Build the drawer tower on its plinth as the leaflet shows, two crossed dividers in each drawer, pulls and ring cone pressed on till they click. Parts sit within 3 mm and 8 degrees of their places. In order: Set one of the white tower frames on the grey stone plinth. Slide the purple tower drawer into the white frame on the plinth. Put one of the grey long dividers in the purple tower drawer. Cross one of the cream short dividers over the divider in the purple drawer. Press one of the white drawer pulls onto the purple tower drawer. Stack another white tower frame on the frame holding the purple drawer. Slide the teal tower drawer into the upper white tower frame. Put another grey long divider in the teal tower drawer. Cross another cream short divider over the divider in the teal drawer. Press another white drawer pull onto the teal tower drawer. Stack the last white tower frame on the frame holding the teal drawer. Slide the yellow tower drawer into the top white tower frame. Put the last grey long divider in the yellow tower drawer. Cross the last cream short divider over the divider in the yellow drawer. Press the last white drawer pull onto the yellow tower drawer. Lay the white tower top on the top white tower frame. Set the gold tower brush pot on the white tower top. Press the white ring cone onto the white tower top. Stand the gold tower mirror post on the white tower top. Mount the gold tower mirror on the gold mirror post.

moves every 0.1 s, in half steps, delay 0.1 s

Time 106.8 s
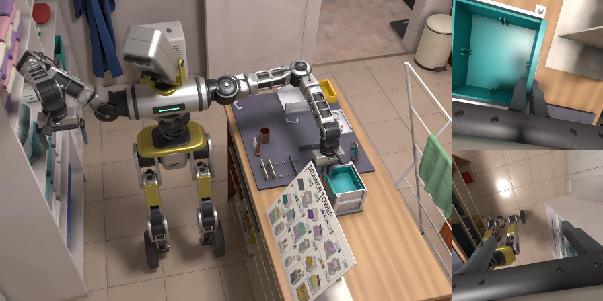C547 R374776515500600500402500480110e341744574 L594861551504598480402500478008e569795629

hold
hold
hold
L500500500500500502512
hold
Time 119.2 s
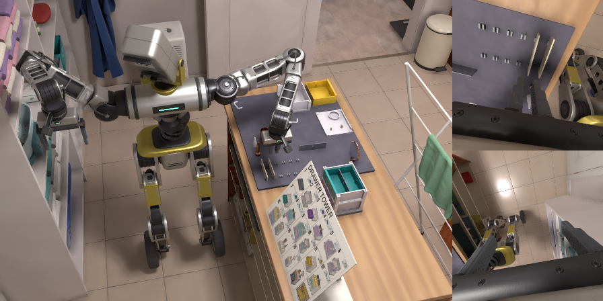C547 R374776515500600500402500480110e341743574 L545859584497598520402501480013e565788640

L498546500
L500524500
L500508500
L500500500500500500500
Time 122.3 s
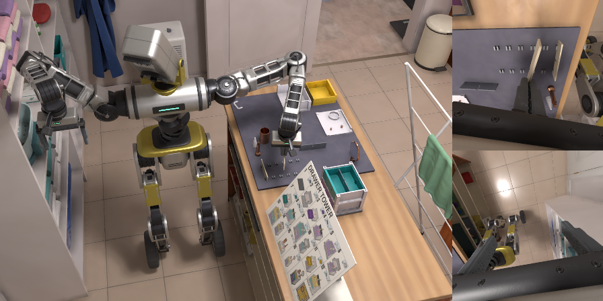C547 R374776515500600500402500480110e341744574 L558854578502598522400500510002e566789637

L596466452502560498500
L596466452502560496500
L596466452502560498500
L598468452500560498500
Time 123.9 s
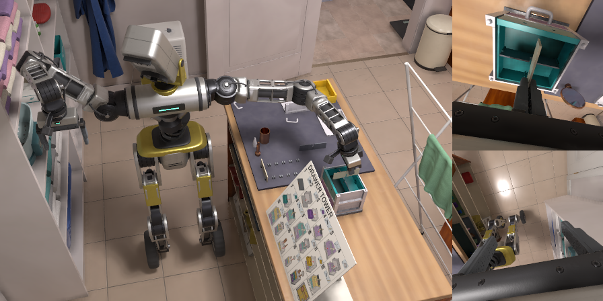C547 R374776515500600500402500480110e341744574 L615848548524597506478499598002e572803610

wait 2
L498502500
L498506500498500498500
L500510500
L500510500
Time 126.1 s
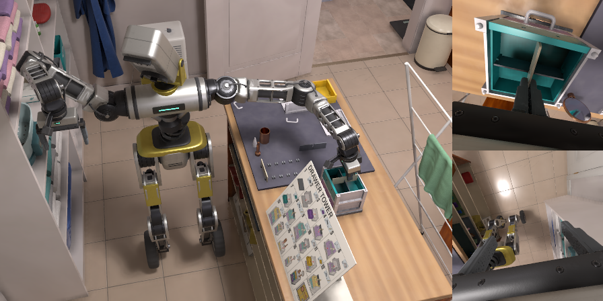C547 R374776515500600500402500480110e341744574 L615856548520598504478500598002e572804611

L500510502
L500510502
L500510500
L500510500
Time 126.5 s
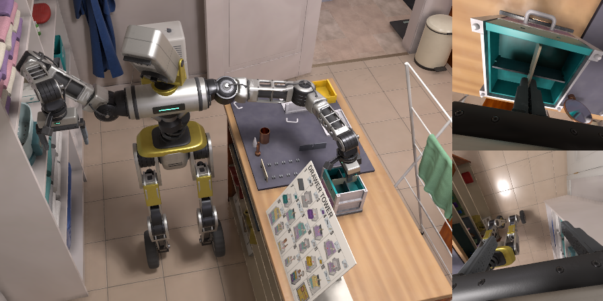C547 R374776515500600500402500480110e341744574 L615858548520598504478500598002e572804611

L500510500
L500510500
L500510498
L500510498
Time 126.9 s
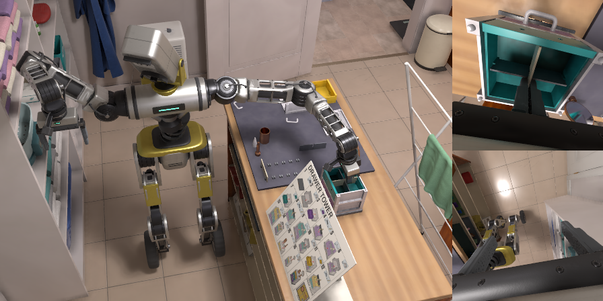C547 R374776515500600500402500480110e341744574 L615860548520598504478500598002e572804611

L500506500
hold
hold
hold
L500500500500500500511
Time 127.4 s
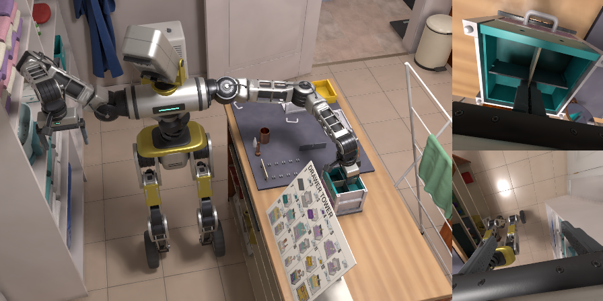C547 R374776515500600500402500480110e341744574 L615861548520598504478500598002e572805611

hold
hold
hold
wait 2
L500480500
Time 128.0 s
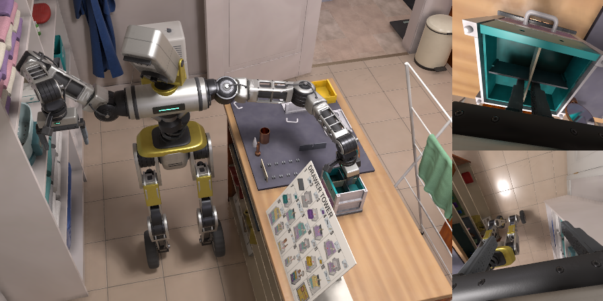C547 R374776515500600500402500480110e341744574 L615861548520598504478500598013e572805611

L500456500
L500434502
L498430504500498500540
L490446516500490502540
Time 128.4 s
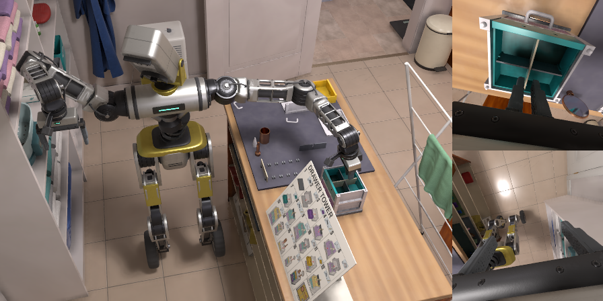C547 R374776515500600500402500480110e341744574 L615851548520598504478501598014e572803611

L482470530500482504540
L476488548498474506515
L468496560496466508500
L464500566496462510500
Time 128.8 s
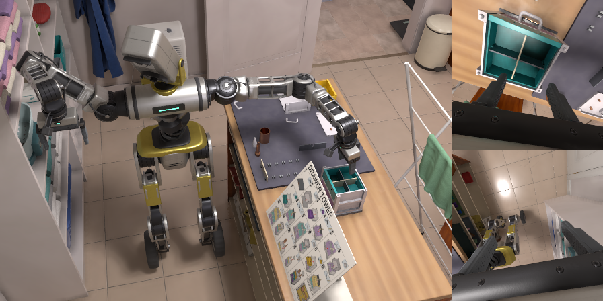C547 R374776515500600500402500480110e341744574 L611845556517598506463501593068e572800616

L464500566496462510500e486470566
L464502566496462510500
L464500566494462508500
L464500566494462508500
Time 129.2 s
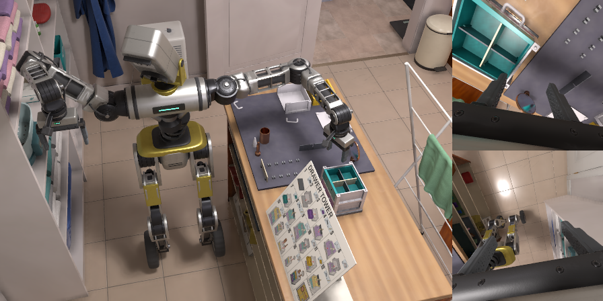C547 R374776515500600500402500480110e341743574 L603845570509599506439501579068e569793631

L464500564492462508500
L466500564492462508500
L466500564492462508500
L466500564492462506500
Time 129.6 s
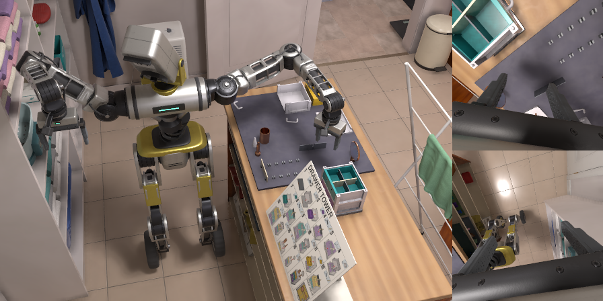C547 R374776515500600500402500480110e341744574 L596845584502600502419501559068e562786645

L466500564492462506500e450488562
L466500564492462506500
L466500564492462504500
L468500562492464502500
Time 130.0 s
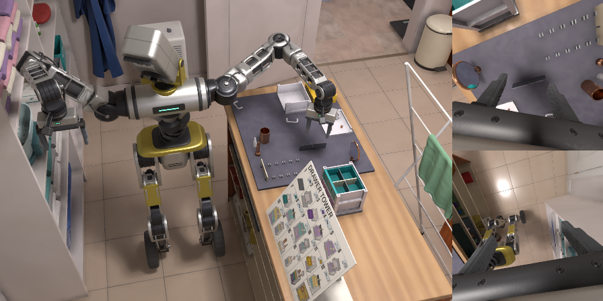C547 R374776515500600500402500480110e341744574 L588845598499600496406500534068e551783658

L470502556492468502500
L478516542494476502500
L486532528496484502500
L494540514498492502500
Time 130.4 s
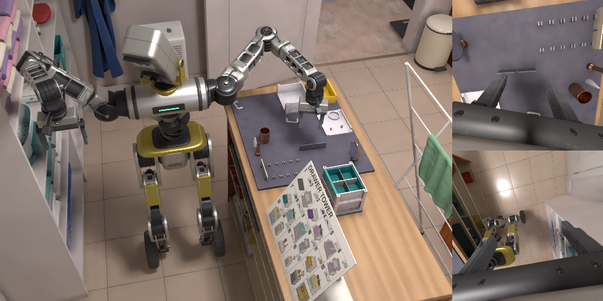C547 R374776515500600500402500480110e341744574 L583848608499600490401501513068e539781668

L498538504
L500524500
hold
hold
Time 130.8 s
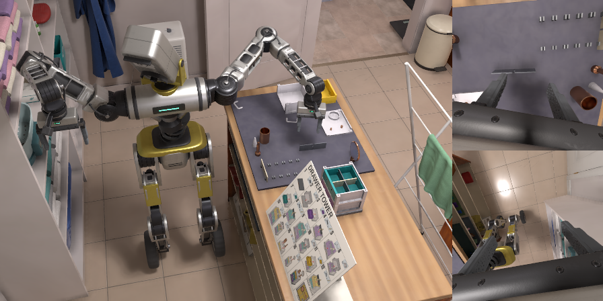C547 R374776515500600500402500480110e341744574 L582854609499599489401500511068e538782669

hold
B496500500
B486500501
L500500502 B472500501
B458500502
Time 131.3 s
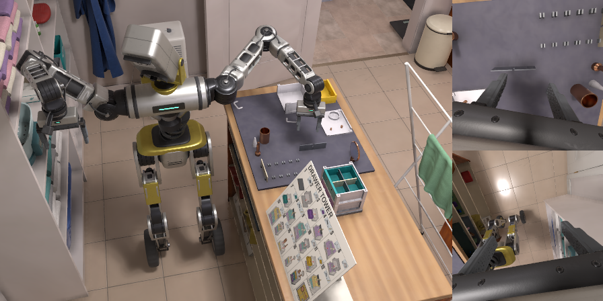C547 R374776517500600500402500480110e340744576 L582854613499599490401500511068e538782672

B447500502
B441500502
B440500502
B443500502
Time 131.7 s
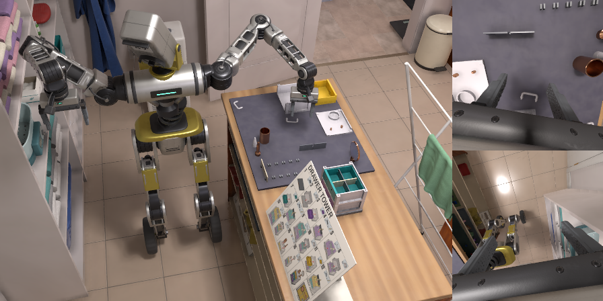C547 R370776540500600500402500480110e336744596 L577854636499599490400500510068e534782692

B451500502
B462500502
B477500501
B491500500
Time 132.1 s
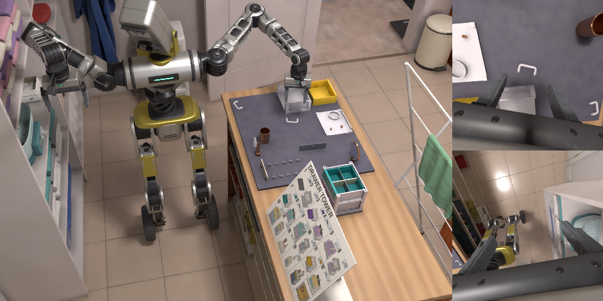C547 R366776559500600500402500479110e332744617 L573854657499599489400500509068e529782714

hold
hold
hold
hold
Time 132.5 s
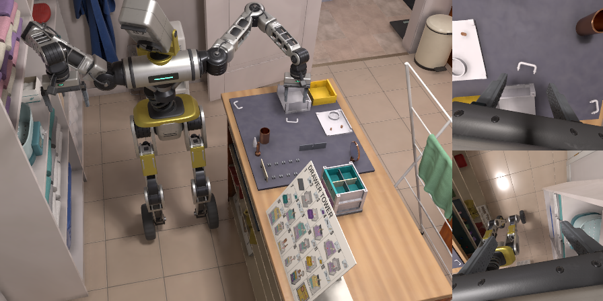C547 R366776559500600500402500479110e332744619 L573854657499599490400500509068e528782716

hold
hold
L500522498
L498548496
